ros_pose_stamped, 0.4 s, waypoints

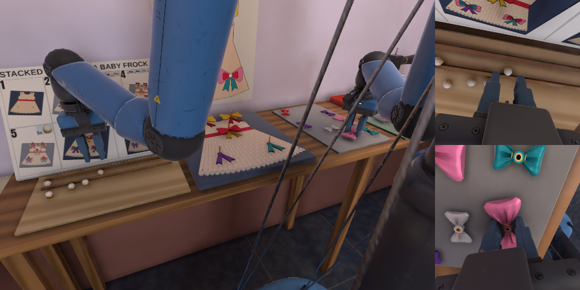R 304 -380 22, 0 0 -100, -94 -33 0, 24. L 423 431 61, 0 -1 -100, -4 -100 1, 24. Base. Camera -182 334 389, 80 -33 -50, -39 -92 -1
right_pose: {position: {x: 0.3040, y: -0.3805, z: 0.0217}, orientation: {x: 0.816, y: -0.578, z: 0.001, w: 0.002}}
right_gripper: {position: 0.0244}
left_pose: {position: {x: 0.4234, y: 0.4305, z: 0.0610}, orientation: {x: 1.000, y: -0.018, z: 0.000, w: 0.003}}
left_gripper: {position: 0.0237}
base: {forward: 0.0000, left: 0.0000, turn_left: 0.000}

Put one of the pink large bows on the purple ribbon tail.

right_pose: {position: {x: 0.3094, y: -0.3396, z: 0.0638}, orientation: {x: 0.807, y: -0.591, z: 0.000, w: 0.002}}
right_gripper: {position: 0.0000}
left_pose: {position: {x: 0.4234, y: 0.4306, z: 0.0609}, orientation: {x: 1.000, y: -0.018, z: 0.000, w: 0.003}}
base: {forward: 0.0001, left: -0.0001, turn_left: 0.000}
